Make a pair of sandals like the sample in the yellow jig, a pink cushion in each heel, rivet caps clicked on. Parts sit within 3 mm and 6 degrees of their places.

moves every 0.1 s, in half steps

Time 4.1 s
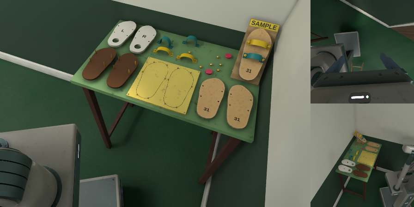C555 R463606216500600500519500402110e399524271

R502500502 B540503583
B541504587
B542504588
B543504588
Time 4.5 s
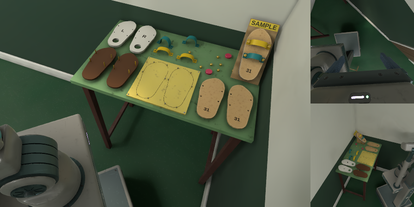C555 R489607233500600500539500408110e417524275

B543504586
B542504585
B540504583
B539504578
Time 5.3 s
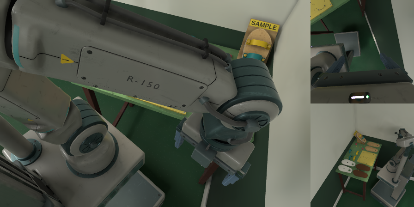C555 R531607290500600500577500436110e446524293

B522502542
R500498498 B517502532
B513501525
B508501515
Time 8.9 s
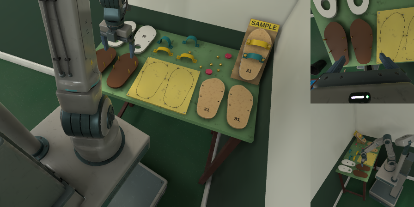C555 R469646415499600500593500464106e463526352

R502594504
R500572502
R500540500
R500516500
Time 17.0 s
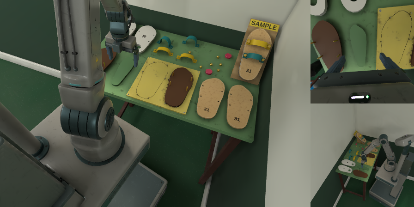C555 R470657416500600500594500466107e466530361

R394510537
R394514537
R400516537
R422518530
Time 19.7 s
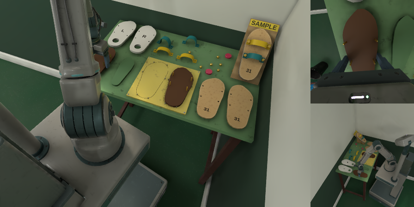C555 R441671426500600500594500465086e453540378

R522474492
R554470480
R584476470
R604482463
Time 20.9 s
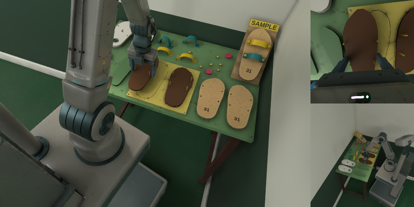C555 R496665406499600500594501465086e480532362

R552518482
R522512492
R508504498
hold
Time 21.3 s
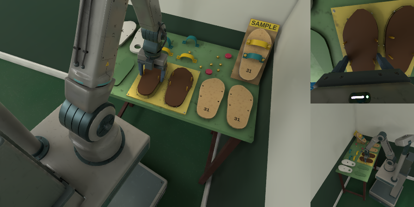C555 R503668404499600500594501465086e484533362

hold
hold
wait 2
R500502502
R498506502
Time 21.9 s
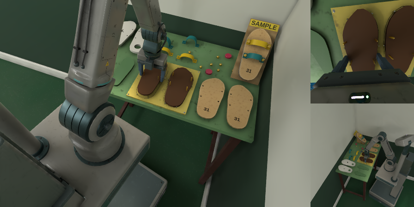C555 R503668404499600500594501465086e484534363

R498510502
R500512500
R500512500
R500512500
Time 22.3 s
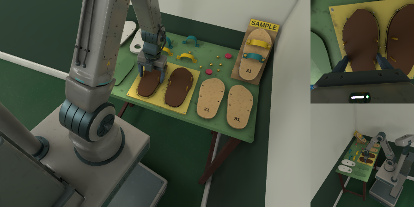C555 R503671404499600500594501465086e485535365

R500508500
hold
hold
hold
R500498500500500500518
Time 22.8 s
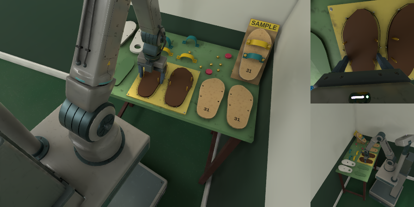C555 R503671404499600500594501465086e486535366

hold
hold
hold
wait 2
R500484500
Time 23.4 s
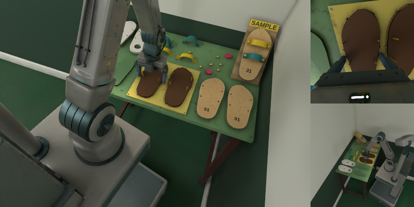C555 R503671404499600500594501465104e486535365

R500464500
R498444506
R496438518500500500504
R492448550
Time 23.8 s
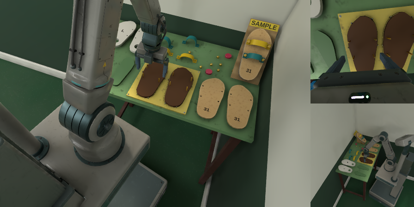C555 R503660407499600500594501465108e482531359

R488466580
R483486600
R481496604
R481502604
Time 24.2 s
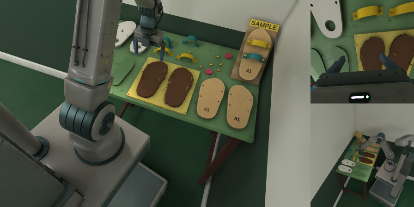C555 R499657427499600499594500465108e481535367

R481504606
R481508606
R481510604
R481514602
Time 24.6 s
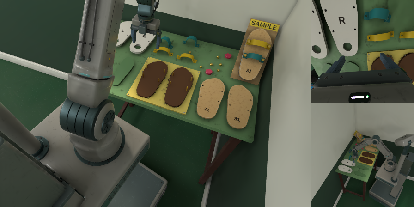C555 R495658449499600499594500465108e481544380

R481516604
R481520602
R483524596
R488526570
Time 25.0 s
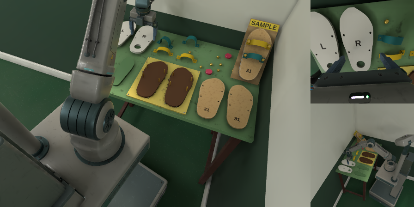C555 R492663469499600499594500465108e479557394

R494524542
R498512518
R500504506
hold
hold
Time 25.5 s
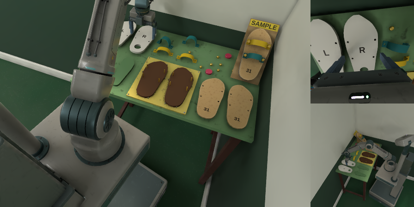C555 R491666473499600500594500465108e479562398

hold
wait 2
R502508500
R502516498
R502528498
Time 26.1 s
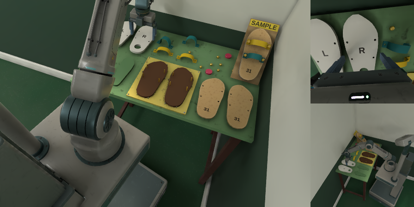C555 R491667473499600500594500465108e479563398

R500530500
R500520500
hold
hold
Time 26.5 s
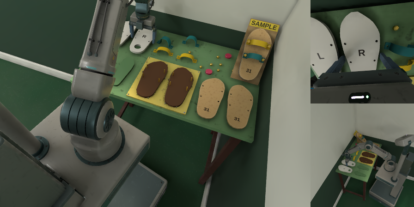C555 R491671473499600500594500465108e480564400

R500500500500500500480
hold
hold
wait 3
R502480496
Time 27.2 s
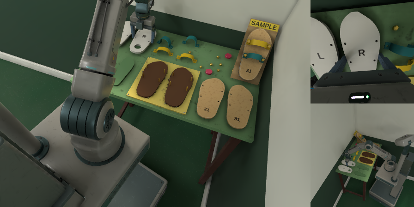C555 R491671473499600500594500465096e480564400

R506460488
R522442460
R538440430
R549450408
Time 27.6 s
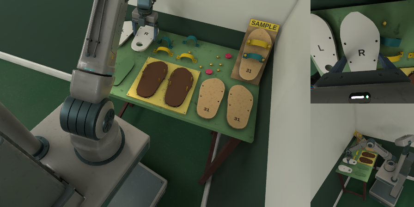C555 R496661465500600500594500465096e481555392

R553466400
R555480396
R557486396
R557490396
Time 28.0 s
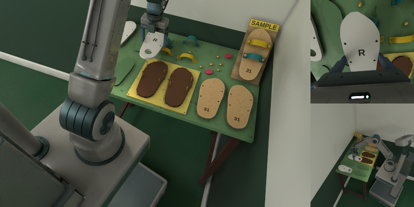C555 R507656444499600500594501465096e485543378

R555494396
R555498394
R555502394
R557506396
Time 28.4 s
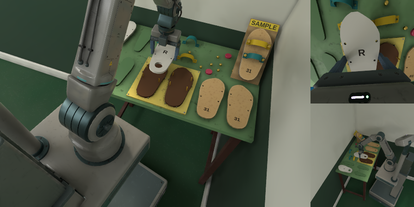C555 R517656425499600500594501465096e489536365

R557508396
R555512396
R553514402
R540520424
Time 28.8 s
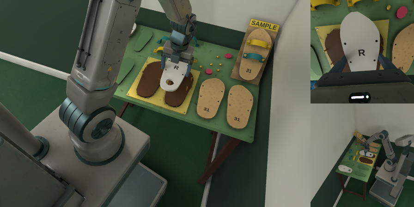C555 R529658401499600500594501465096e493533356

R526520450
R512514476
hold
hold
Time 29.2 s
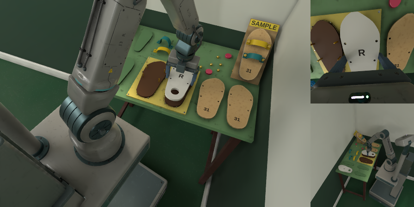C555 R533661394499600500594501465096e495533354

hold
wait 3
R500506500
R500512500
R500516500498498502500
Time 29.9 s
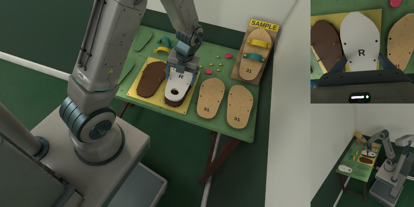C555 R533662394499600500594500465096e496534355

R500518500
R500522500500500500500
R500522500
R500522500
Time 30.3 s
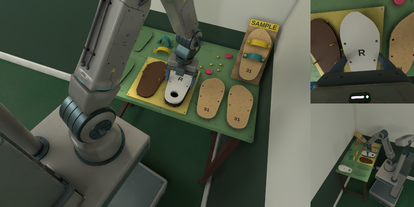C555 R533666394499600499594501466096e498536357

R500520500
R500512500
R500504500
hold
hold
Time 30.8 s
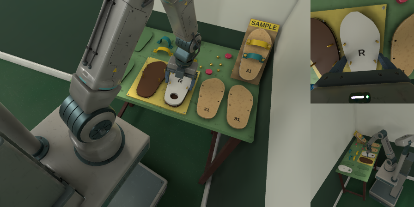C555 R533669394499600499594501466096e500537359

R500500500500500500510
R500500500500500500508
hold
hold
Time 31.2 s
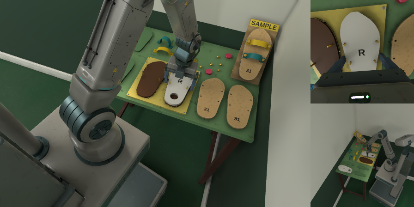C555 R533669394499600499594501466104e500537359

hold
hold
R500480500
R498454502
R492422508
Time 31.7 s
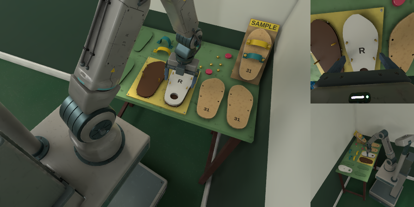C555 R533665395499600499594501466104e497535356

R484406520500500500504
R466416546
R446438568
R432464586
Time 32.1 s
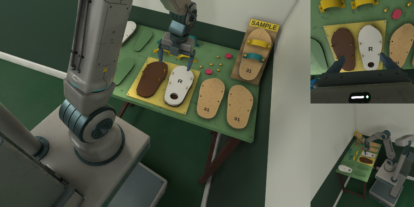C555 R524647405499600499594501466108e487530352

R427480590
R427494592
R427502594
R427508592
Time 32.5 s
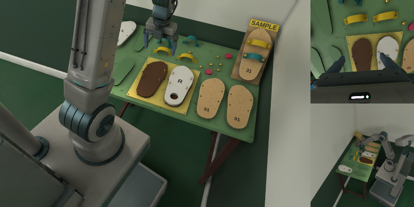C555 R509646424499600499594500466108e483532360

R427512592
R427516592502500500500
R427518592
R427520592
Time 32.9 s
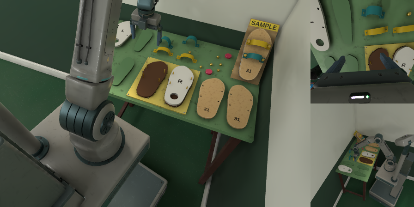C555 R494649443499600499594500466108e480538372

R429522590e486542564
R429526590e484548566
R429528590
R427530590
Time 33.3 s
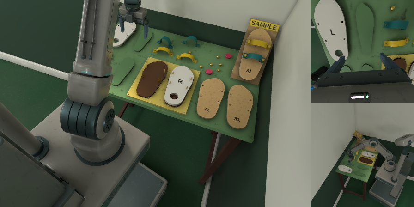C555 R480655462499600499594500466108e476548386

R430532588
R432536588
R436538584
R450536564502500498500
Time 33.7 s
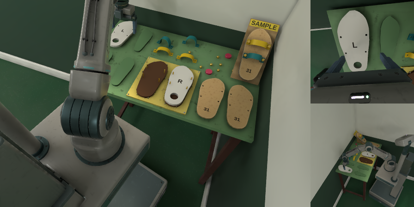C555 R466662480499600499594500466108e469562400

R468530540
R486516518
hold
hold
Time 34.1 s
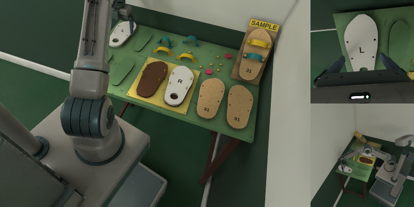C555 R463665483500600500594500466108e466568404

hold
hold
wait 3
R500508500
R500518500
